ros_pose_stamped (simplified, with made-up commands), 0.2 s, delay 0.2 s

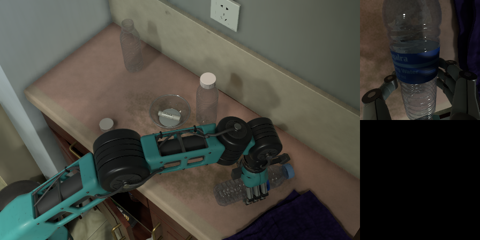R 131 -594 1032, -2 3 -100, -96 -29 0, 54, tips 0 -38 122, 19 31 123, 0 31 123, -19 31 123. Camera -350 -408 2071, 56 -2 -83, -7 -100 -2
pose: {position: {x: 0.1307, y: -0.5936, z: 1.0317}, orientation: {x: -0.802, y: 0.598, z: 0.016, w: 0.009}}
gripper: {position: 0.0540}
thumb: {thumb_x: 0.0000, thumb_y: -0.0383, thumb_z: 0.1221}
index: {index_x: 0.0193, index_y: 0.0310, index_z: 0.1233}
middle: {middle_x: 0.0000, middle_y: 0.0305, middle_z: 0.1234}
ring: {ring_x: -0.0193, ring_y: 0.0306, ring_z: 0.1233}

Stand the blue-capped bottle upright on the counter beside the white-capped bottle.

pose: {position: {x: 0.1310, y: -0.5932, z: 1.0367}, orientation: {x: -0.804, y: 0.594, z: -0.010, w: -0.012}}
gripper: {position: 0.0371}
thumb: {thumb_x: 0.0000, thumb_y: -0.0319, thumb_z: 0.1212}
index: {index_x: 0.0193, index_y: 0.0270, index_z: 0.1223}
middle: {middle_x: 0.0000, middle_y: 0.0266, middle_z: 0.1230}
ring: {ring_x: -0.0193, ring_y: 0.0265, ring_z: 0.1230}
